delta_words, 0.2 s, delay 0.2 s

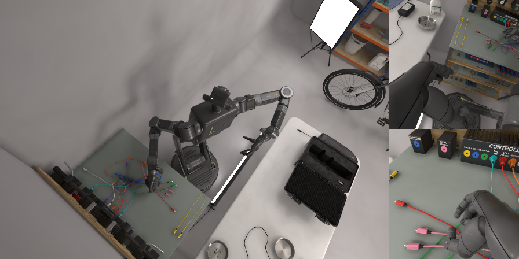R -51 1648 416, 49 84 -24, -62 14 -77, 10, tips 18 29 107, 17 65 108, 6 43 75, -10 40 66, -21 39 60. L 542 1463 699, -68 66 31, 18 -27 95, 96, tips 15 12 123, 21 -106 124, 4 -106 125, -13 -107 122, -28 -104 102. Base. Camera 1720, 11 87 48, 99 -13 0

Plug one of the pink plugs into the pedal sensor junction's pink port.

R right 40 down 25 near 7 tipaway 1 ccw 13 open 1t500500500i500500500m500500499r500500499l500500500 L right 0 B500500500
